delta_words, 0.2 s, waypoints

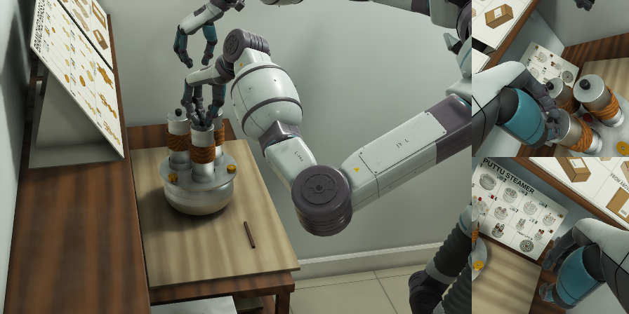R -108 829 1904, 0 100 0, -99 0 -12, 24, tips 21 36 153, 34 80 155, 9 80 154. L -81 864 1616, -10 99 -7, 83 5 -55, 7, tips 22 -41 153, 33 -67 154, 9 -68 155. Base. Camera 1174, 0 52 85, 100 -1 0

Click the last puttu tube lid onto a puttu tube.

R down 1 open 1t500500500i500500500m500500500 L down 10 tipaway 0 close 7t500492498i499503499m500506497 B500500500
